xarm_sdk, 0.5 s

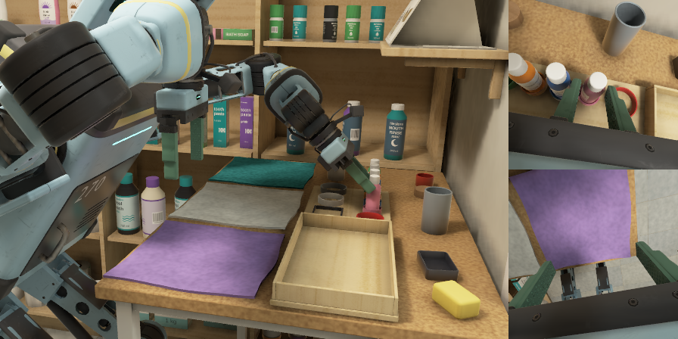R 340 -135 180, 0 0 -100, 0 -100 0, 110. L 641 164 77, 71 -1 -71, -1 -100 1, 34. Base. Camera 620 -892 397, -20 94 -27, 98 22 2
right.set_servo_cartesian([340.2, -134.6, 180.5, -180.0, 0.0, 0.0])
right.set_gripper_position(850)
left.set_servo_cartesian([640.9, 163.8, 76.9, 179.6, -45.1, -0.2])
left.set_gripper_position(261)
base.move(0.0, 0.0, 0.0)

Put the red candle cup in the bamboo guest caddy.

right.set_servo_cartesian([340.1, -134.5, 180.6, -180.0, 0.0, 0.0])
left.set_servo_cartesian([613.2, 223.6, 125.6, 179.1, -43.6, 4.2])
left.set_gripper_position(361)
base.move(-0.1, 0.0, 0.0)
